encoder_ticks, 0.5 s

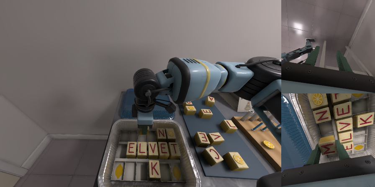R joints 132 26 -95 112 -82 87 7, 437 -71 103, 0 -1 -100, -98 20 0, 42. L joints 123 85 -72 131 103 -104 -54, 354 382 159, 1 0 -100, 98 -19 1, 50. Torso joints 340. Base. Head -10 38. Camera 221 -15 453, 77 -14 -62, -18 -98 0
3548,2348,972,3326,1120,3038,2127,42,3446,3018,1234,3539,3221,863,1438,50,340,0,0,2048,1929,2484

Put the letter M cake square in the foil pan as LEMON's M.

3538,2333,963,3314,1109,3023,2125,41,3442,3019,1231,3540,3218,867,1437,50,343,0,0,2048,1929,2484
